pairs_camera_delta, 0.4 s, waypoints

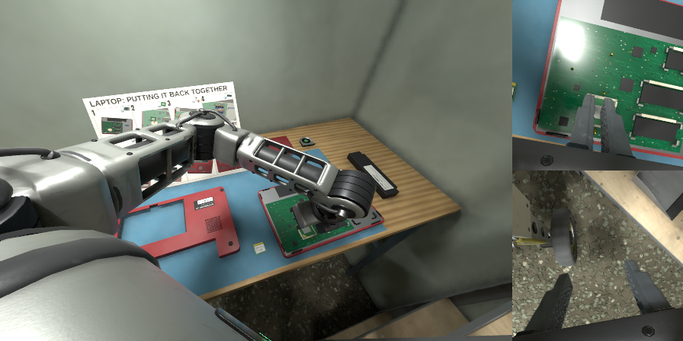R 212 784 432, 12 60 79, 94 19 -28, 60. L 126 124 475, -10 42 90, 95 -23 21, 9. Base. Head 28 47. Camera 1349, 0 -68 -73

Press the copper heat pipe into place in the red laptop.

R: position x=+0 y=+0 z=+0 | L: position x=-88 y=-24 z=+14 rotation rx=+0.0 ry=+0.1 rz=-0.1 grip=+9 | base forward=+0 left=+0 turn_left=+0.0
